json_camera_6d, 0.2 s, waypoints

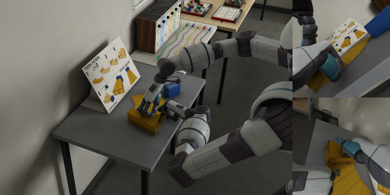R 42 70 1957, 9 74 67, -79 46 -40, 0, tips 83 118 99, 33 101 130, 6 105 137. L 87 104 2017, -62 49 62, 64 77 2, 0, tips 30 -54 100, 25 -62 154, 8 -54 93. Base. Camera 1306, 1 -80 -60
{"right": {"position": [0.042, 0.070, 1.957], "rotation": [0.605, 0.490, -0.627, -0.791, 0.461, -0.402], "gripper": 0.000, "thumb": [0.083, 0.118, 0.099], "index": [0.033, 0.101, 0.130], "middle": [0.006, 0.105, 0.137]}, "left": {"position": [0.087, 0.104, 2.017], "rotation": [0.464, -0.405, 0.788, 0.636, 0.772, 0.023], "gripper": 0.000, "thumb": [0.030, -0.054, 0.100], "index": [0.025, -0.062, 0.154], "middle": [0.008, -0.054, 0.093]}, "base": [0.000, 0.000, 0.000]}

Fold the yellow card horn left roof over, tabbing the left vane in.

{"right": {"position": [0.042, 0.070, 1.962], "rotation": [0.603, 0.489, -0.630, -0.792, 0.457, -0.404], "gripper": 0.000, "thumb": [0.083, 0.118, 0.099], "index": [0.033, 0.099, 0.129], "middle": [0.007, 0.105, 0.138]}, "left": {"position": [0.084, 0.110, 2.021], "rotation": [0.463, -0.402, 0.790, 0.639, 0.769, 0.017], "gripper": 0.000, "thumb": [0.031, -0.055, 0.100], "index": [0.023, -0.066, 0.155], "middle": [0.008, -0.054, 0.093]}, "base": [0.001, -0.001, -0.001]}
